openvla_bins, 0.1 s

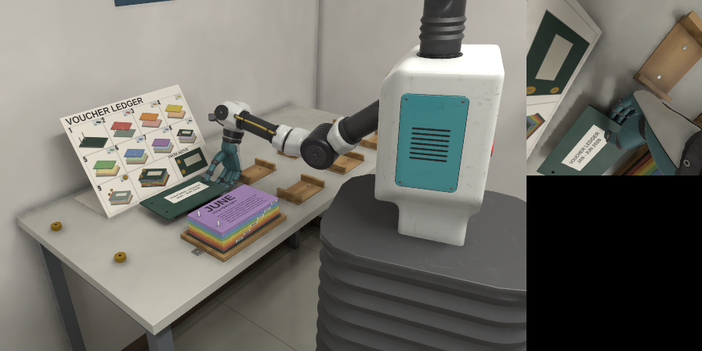R -159 20 1337, -57 76 -30, 38 57 73, 22, tips 15 28 124, 21 66 126, 4 63 124, -12 66 122, -27 68 109. Base. Camera 651, -2 -89 -45

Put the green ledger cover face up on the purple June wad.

128 128 128 128 128 128 63 128 128 128 128 128 128 128 128 128 128 128 128 128 128 128 128 128 128
